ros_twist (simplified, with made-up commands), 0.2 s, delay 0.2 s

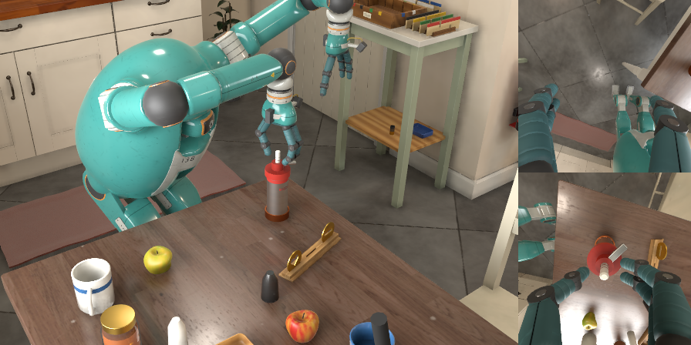R 463 -92 183, -1 -1 -100, 99 -10 -1, 44, tips 0 -31 145, 12 30 146, -12 30 147. L 439 271 240, 0 0 -100, 0 -100 0, 126, tips 0 75 145, 12 -74 147, -12 -74 147. Base. Camera 1125 -1238 922, -45 73 -51, 85 53 0

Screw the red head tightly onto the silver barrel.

right_twist: {linear: {x: -0.001, y: -0.001, z: 0.002}, angular: {x: 0.04, y: 0.02, z: 2.13}}
right_gripper: {position: 0.033}
right_thumb: {thumb_x: 0.000, thumb_y: 0.005, thumb_z: 0.002}
right_index: {index_x: 0.000, index_y: -0.007, index_z: 0.000}
right_middle: {middle_x: 0.000, middle_y: -0.005, middle_z: 0.000}
left_twist: {linear: {x: 0.000, y: 0.000, z: 0.000}, angular: {x: 0.00, y: 0.00, z: 0.00}}
left_gripper: {position: 0.126}
left_thumb: {thumb_x: 0.000, thumb_y: 0.000, thumb_z: 0.000}
left_index: {index_x: 0.000, index_y: 0.000, index_z: 0.000}
left_middle: {middle_x: 0.000, middle_y: 0.000, middle_z: 0.000}
cmd_vel: {linear: {x: 0.000, y: 0.000}, angular: {z: 0.00}}
